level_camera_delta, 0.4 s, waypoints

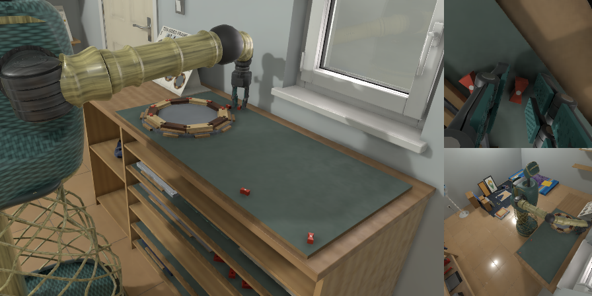R 109 586 1558, 0 100 0, 96 0 -29, 30. Base. Camera 625, 2 46 89, 100 -5 0

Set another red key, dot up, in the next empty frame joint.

R499500500500500500470 B500500500
